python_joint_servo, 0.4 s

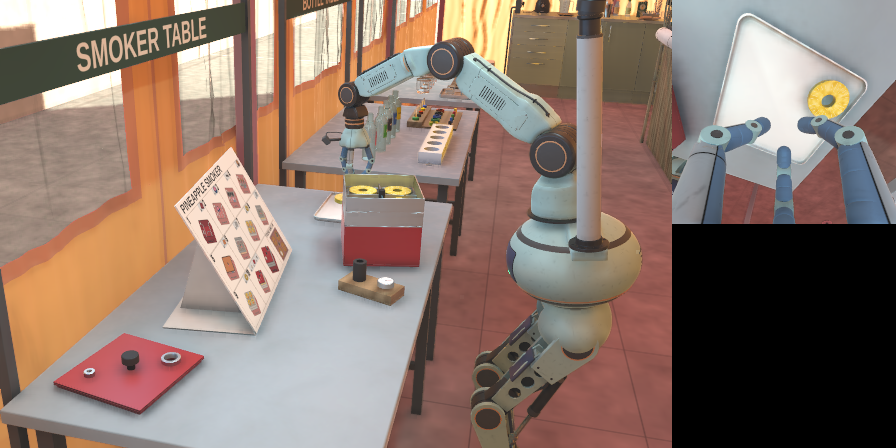R joints 25 46 67 4 63 69, 545 -254 120, -5 2 -100, -9 -100 -2, 36, tips 0 -26 147, 23 13 147, -23 13 147. Torso joints 270. Base. Camera 149 1821 785, 20 -91 -37, -97 -22 2
arm.servo_j([0.428, 0.795, 1.166, 0.068, 1.107, 1.200])
arm.gripper.move(0.036)
arm.move_thumb(0.000, -0.026, 0.147)
arm.move_index(0.023, 0.013, 0.147)
arm.move_middle(-0.023, 0.013, 0.147)
torso.move(0.270)
base.move(0.000, 0.000, 0.000)

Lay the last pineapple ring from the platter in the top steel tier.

arm.servo_j([0.505, 1.016, 0.881, 0.071, 1.124, 1.142])
arm.move_index(0.022, 0.013, 0.147)
